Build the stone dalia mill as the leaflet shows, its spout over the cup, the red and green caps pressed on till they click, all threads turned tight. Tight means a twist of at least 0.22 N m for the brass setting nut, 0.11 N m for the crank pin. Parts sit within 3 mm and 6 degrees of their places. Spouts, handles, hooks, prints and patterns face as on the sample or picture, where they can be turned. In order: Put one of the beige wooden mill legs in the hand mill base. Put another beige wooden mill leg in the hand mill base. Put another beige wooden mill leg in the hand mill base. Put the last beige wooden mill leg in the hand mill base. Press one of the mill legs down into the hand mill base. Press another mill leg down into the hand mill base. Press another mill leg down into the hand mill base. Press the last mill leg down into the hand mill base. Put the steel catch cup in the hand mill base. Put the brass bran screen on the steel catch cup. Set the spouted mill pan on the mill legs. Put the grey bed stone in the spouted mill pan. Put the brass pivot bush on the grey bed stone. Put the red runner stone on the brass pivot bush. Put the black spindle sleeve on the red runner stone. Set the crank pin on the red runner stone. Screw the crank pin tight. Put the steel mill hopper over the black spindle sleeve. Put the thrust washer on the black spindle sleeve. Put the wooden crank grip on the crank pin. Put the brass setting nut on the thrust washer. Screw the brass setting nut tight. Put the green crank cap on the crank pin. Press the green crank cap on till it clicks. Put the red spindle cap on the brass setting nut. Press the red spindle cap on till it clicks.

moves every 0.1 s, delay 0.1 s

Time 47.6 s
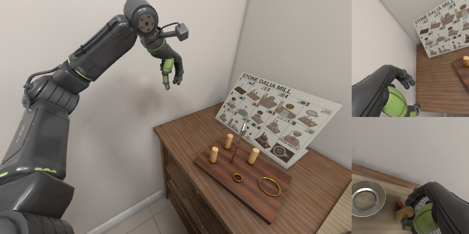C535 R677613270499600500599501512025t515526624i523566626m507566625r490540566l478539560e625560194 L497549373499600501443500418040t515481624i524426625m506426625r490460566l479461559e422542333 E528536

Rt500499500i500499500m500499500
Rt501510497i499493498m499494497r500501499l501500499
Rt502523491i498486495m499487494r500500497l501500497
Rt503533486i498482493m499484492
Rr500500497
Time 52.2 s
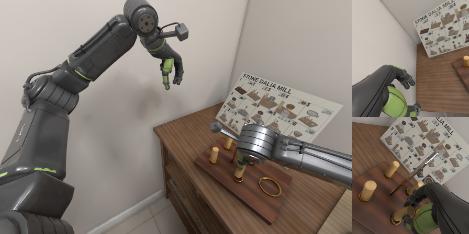C535 R555605326499600499568501573015t516530624i524560625m506560625r490543556l478542551e602557264 L497549373500600501443500418040t515481624i524426625m506426625r490460566l479461559e422542332 E528536

R501506495
R501506497
R500506498
R500507498
R500509497
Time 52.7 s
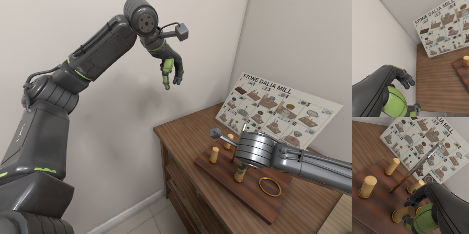C535 R556608325501600501568499573015t515530624i524560625m506560625r490543556l478542551e603559264 L497549373500600501443500418040t515481624i524426625m506426625r490460566l479461559e422542332 E528536

R501506498
R501502499
R501500499t502523492i498488496
hold
hold
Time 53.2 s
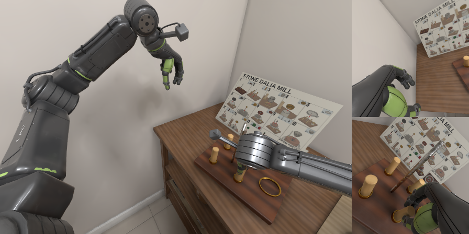C535 R556609325501600501568499573015t515530624i524560625m506560625r490543556l478542551e603559264 L497549373499600501443500418040t515481624i524426625m506426625r490460566l479461559e422542332 E528536

hold
R501500499t500512497i498494498m500494498
R501499499t500499500i499500500m500499500
Rt500498500i500502500m500502500
R501498498t500496500i500504500m500504500
R500495498t500491500i500513500m500512500r500499502l500499501
R500491498t500489500i500515499m500513499r500498506l501498505
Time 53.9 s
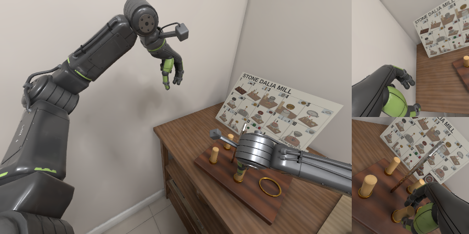C535 R556609325501600501568499573022t515526624i524563625m506563625r490543556l478542551e603559263 L497549373499600501443500418040t515481624i524426625m506426625r490460566l479461559e422542332 E528536

R500485499t500494500i500510500m500509500r500499504l500499503
R500481499i500503500r501497504l501499505e499488500
R500483499r500498504l501499504e500488500
R500488499r500499505l501499504
R501494499
